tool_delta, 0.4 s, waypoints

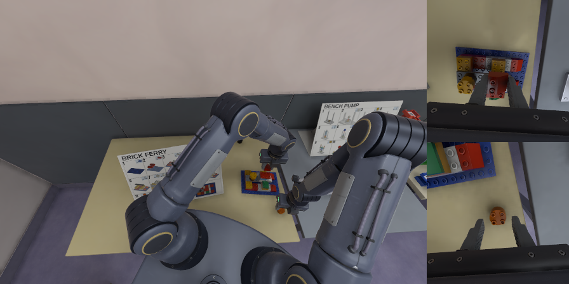R 320 780 196, 0 100 0, 99 0 -15, 46. L 261 706 370, 0 100 0, 100 0 -7, 31. Base. Camera 828, 0 81 59, 100 0 0

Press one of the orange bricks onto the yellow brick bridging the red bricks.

R501500518499500501500 L502501506500500500490 B500500500
